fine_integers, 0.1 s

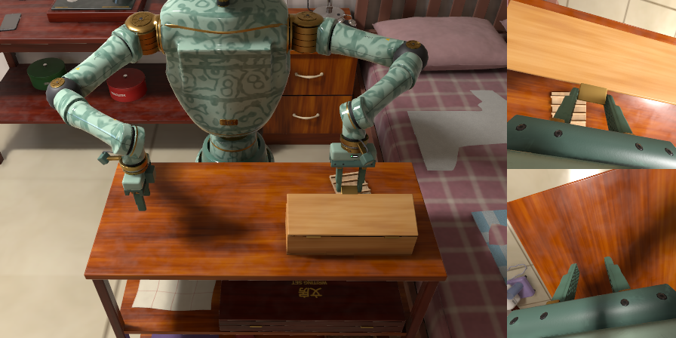R 537 -208 105, -1 1 -100, -100 2 1, 44. L 518 341 134, 22 0 -98, 0 -100 0, 44. Base. Camera 1443 115 1090, -72 -2 -69, -2 100 -1
53731,-20768,10467,-21964,22429,161,4383,51835,34073,13442,31209,-10,3447,4392,0,0,0

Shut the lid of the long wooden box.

53764,-20768,10454,-21966,22433,154,4383,51169,34153,10986,31201,20,3374,3990,4,0,0
